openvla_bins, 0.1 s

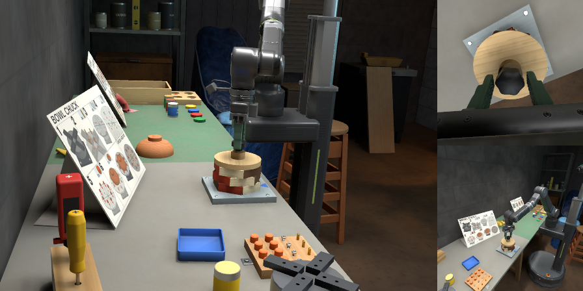R 56 -9 1380, -5 96 28, 16 -27 95, 48. Base. Camera 527, 5 -96 -28

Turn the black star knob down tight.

128 128 128 130 88 116 112 128 128 128
